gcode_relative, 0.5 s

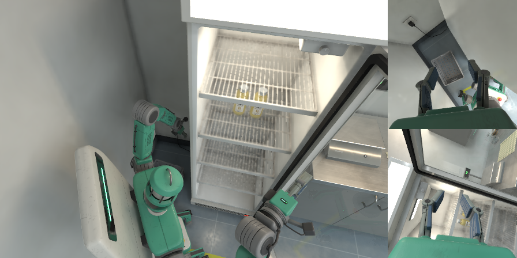R 455 -255 1558, 94 35 0, 4 -11 -99, 37. L 324 501 862, 25 17 -95, 56 -83 0, 64. Base. Camera 69 -387 2168, 22 55 -81, 93 -37 0

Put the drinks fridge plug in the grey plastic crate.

T1 G91 G1 X-0.3 Y0.7 Z-45.2
T2 G91 G1 X-0.3 Y-0.5 Z-45.2
